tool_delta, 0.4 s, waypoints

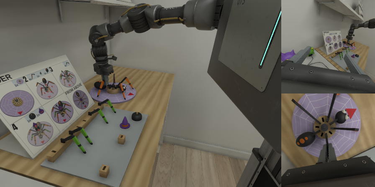R -187 396 930, 9 99 14, 84 0 -54, 5. L -223 180 86, -45 15 88, 89 4 44, 110. Base. Camera 485, 2 44 90, 100 -5 0

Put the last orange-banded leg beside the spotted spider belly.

R498500512500500500495 L500500500 B500500500
